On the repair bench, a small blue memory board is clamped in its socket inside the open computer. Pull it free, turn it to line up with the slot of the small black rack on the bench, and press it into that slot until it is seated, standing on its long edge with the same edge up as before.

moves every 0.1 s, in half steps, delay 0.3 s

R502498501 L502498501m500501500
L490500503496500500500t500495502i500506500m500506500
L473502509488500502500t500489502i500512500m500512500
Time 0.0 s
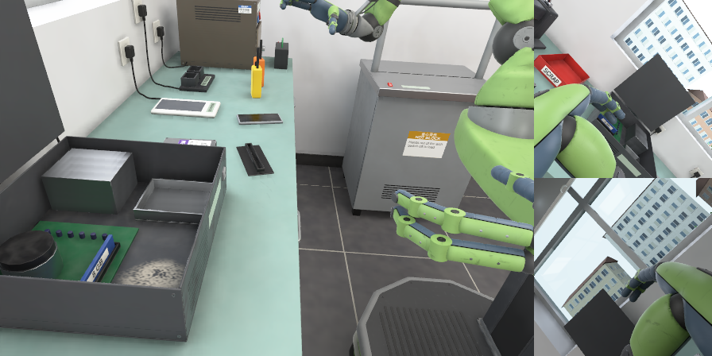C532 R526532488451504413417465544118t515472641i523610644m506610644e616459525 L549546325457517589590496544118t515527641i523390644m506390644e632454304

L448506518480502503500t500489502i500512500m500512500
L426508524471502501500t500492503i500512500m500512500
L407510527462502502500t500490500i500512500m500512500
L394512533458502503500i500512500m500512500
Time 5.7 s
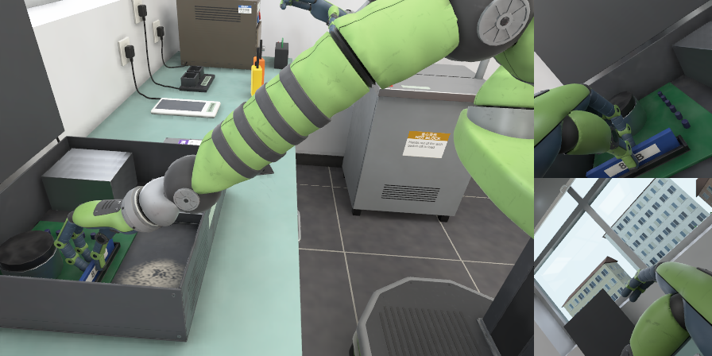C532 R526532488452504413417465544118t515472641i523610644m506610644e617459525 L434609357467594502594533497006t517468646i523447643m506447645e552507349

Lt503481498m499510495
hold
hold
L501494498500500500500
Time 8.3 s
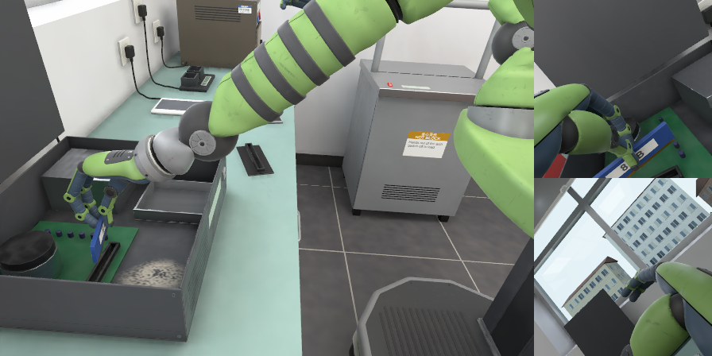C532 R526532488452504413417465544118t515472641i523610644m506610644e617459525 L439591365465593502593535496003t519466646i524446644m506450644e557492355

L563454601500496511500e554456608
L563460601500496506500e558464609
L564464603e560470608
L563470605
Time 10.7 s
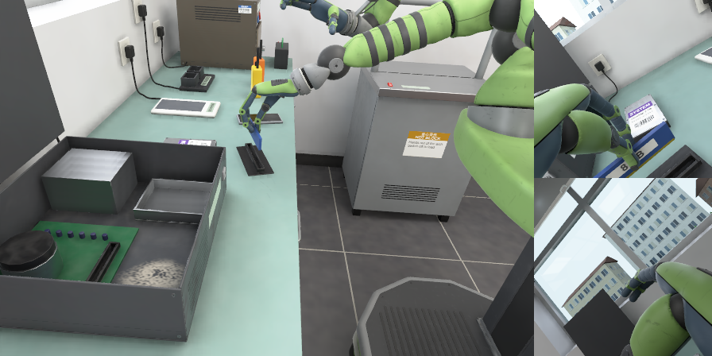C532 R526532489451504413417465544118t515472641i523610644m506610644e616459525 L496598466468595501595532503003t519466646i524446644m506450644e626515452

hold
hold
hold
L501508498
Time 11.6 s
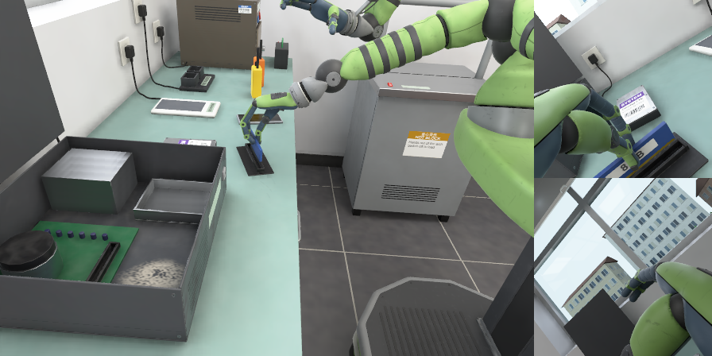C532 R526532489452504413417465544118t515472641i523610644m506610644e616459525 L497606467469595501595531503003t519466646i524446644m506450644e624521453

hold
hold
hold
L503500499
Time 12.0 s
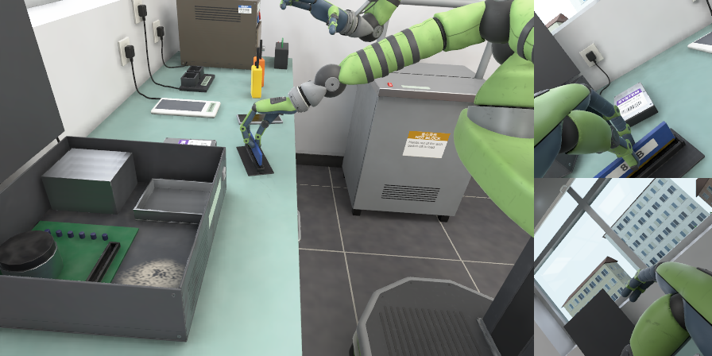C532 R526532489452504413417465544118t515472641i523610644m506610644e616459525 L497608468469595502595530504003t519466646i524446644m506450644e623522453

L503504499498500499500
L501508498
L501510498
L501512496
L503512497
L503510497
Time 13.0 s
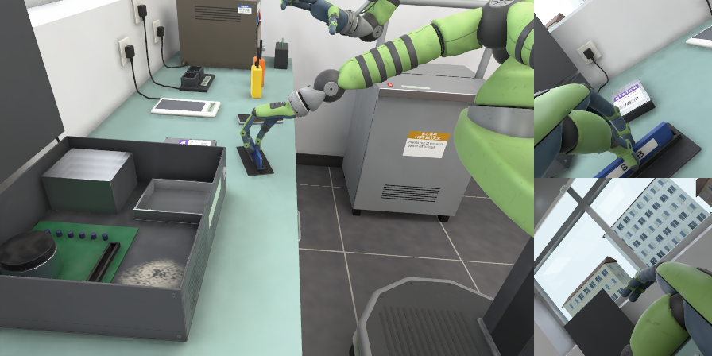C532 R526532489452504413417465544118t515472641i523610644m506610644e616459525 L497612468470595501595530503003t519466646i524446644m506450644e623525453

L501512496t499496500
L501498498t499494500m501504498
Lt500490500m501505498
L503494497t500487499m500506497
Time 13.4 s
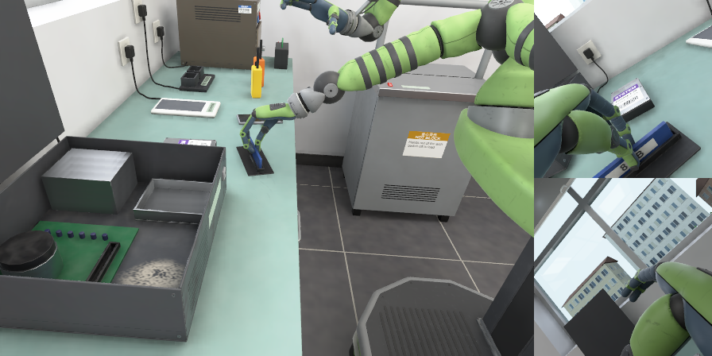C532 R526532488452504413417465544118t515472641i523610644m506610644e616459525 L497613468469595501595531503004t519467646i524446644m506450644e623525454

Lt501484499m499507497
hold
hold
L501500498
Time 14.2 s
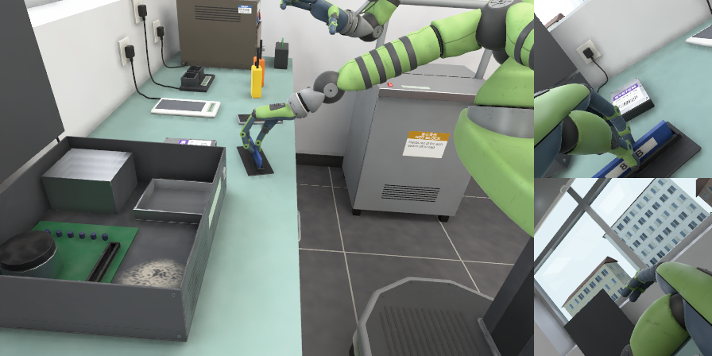C532 R526532489452504413417465544118t515472641i523610644m506610644e616459525 L497613468470595501595530503004t519466647i524446644m507450645e623525453

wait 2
L501500496t499499500i499503499m500501500
L501496496t500501500i500501500m500501500
Li500499500m500499500
L503496497t500501500i500498500m500498500
L503490499t500501500i500497499m500497499
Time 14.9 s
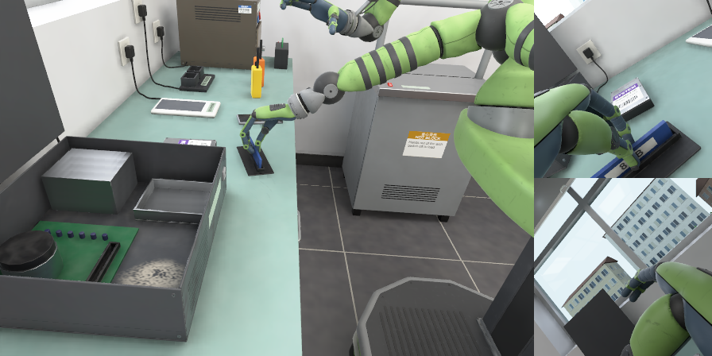C532 R526532489452504413417465544118t515472641i523610644m506610644e616459525 L497613468470595501595530503004t519467647i524446644m507450645e623525453

L503482499t500502501i500497500m500497500
L501468498t498509500i500493500m500490499
L503456497t497515500i500488500m500486499
L509440495500500504500t497514499i500491499
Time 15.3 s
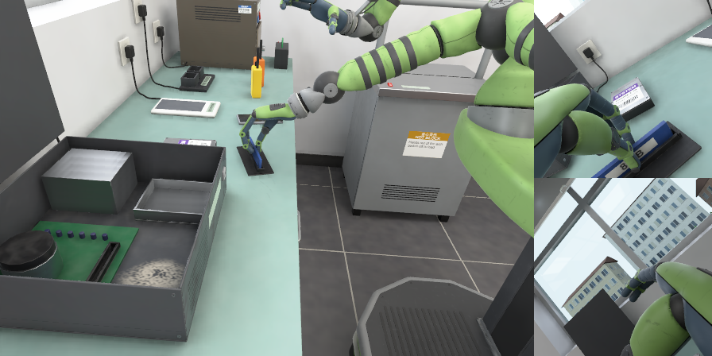C532 R526532489452504413417465544118t515472641i523610644m506610644e616459525 L497612468470595501595530503008t519469647i524444644m507448645e623525453

L517428490499500508500i500496500
L531420482499500514500
L542418476498500516500t499501500
L547430474498498516500
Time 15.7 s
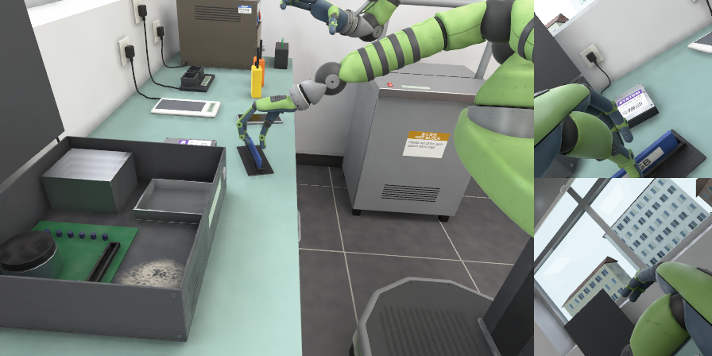C532 R526532489452504413417465544118t515472641i523610644m506610644e616459525 L497606467469595501595531503034t516482647i524433644m507434644e624521453

L544444477497498512500
L534460479498498510500
L526470484
L517482490499500504500
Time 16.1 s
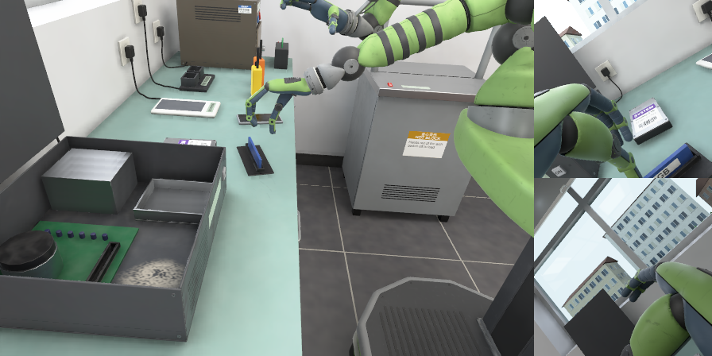C532 R526532488452504413417465544118t515472641i523610644m506610644e616459525 L503592464461592500592539503038t515485647i524433644m507433644e634511453

L509490493
hold
hold
hold
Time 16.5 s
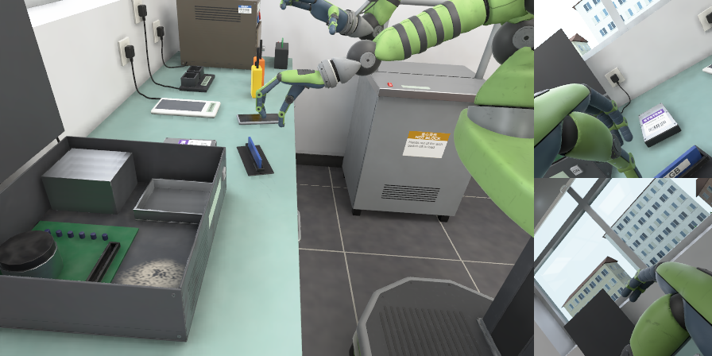C532 R526532489452504413417465544118t515472641i523610644m506610644e616459525 L507586462457590499590543503038t515485647i524433644m507433644e640507452

hold
hold
hold
hold
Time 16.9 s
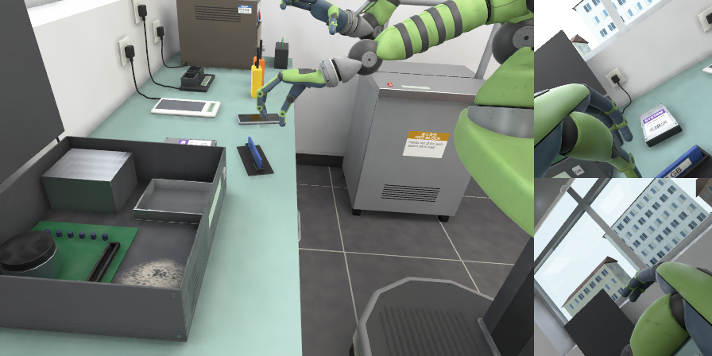C532 R526532489452504413417465544118t515472641i523610644m506610644e616459525 L508586461457590499590543503038t515485647i524433644m507433644e641507452

hold
hold
hold
hold
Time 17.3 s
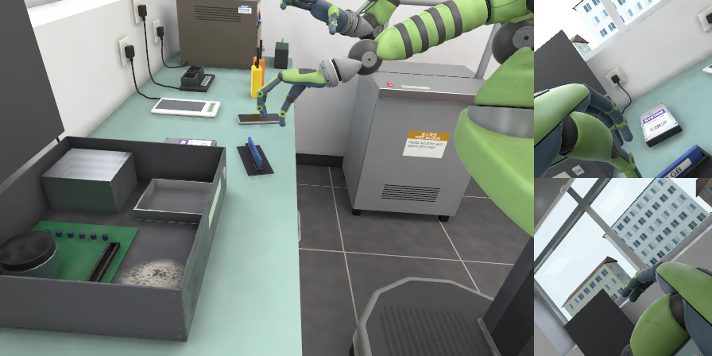C532 R526532489452504413417465544118t515472641i523610644m506610644e616459525 L508586461457590499590543503038t515485647i524433644m507433644e641507452

done
